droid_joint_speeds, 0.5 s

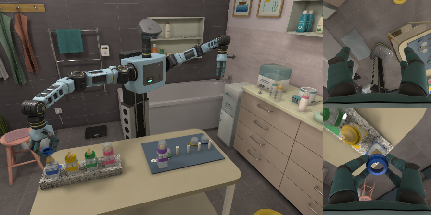R joints 68 102 -81 46 -78 85 -156, 189 -776 180, 0 1 -100, 16 -99 -1, 33, tips 19 -24 131, 19 25 131, -19 24 131, -19 -24 131. L joints 130 70 -106 99 -73 109 -29, 428 363 369, 0 0 -100, 52 -86 0, 112, tips 19 66 131, 19 -66 131, -19 -66 131, -19 66 131. Torso joints 722. Base. Camera 1104 -968 757, -62 66 -42, 73 69 0

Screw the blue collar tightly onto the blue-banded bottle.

[-0.01, 0.04, -0.11, 0.09, 0.07, -0.11, -0.20, 0.84, 0.000, 0.000, 0.000, 0.000, 0.000, 0.000, 0.000, 0.000, 0.000, 0.000, 0.000, 0.000, 0.00, 0.00, 0.00, 0.00, 0.00, 0.00, 0.00, 0.00, 0.000, 0.000, 0.000, 0.000, 0.000, 0.000, 0.000, 0.000, 0.000, 0.000, 0.000, 0.000, 0.000, 0.000, 0.000, 0.000]
